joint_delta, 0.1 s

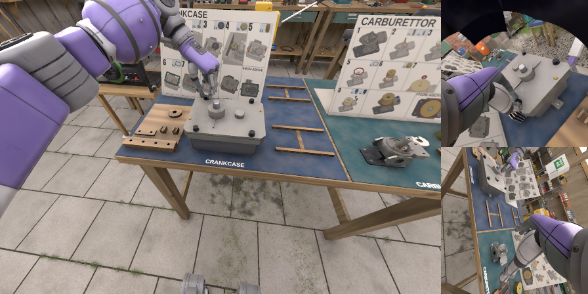R joints 80 137 -33 130 -48 45 137, 348 -386 242, 27 -32 -91, 76 65 0, 96, tips 15 -12 123, 21 106 124, 4 106 125, -13 107 122. L joints 121 25 -77 49 121 -93 -80, 598 109 105, -2 -5 -100, 30 95 -6, 4, tips 17 -33 125, 17 -59 126, 7 -45 63, -10 -43 56. Torso joints 349. Base. Camera 184 10 360, 63 8 -77, 13 -99 0

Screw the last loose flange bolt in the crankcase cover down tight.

R501500501500501501500500t500500500 L496552497594494579605501t500501500i499498500m500501501r500500500 B500500500
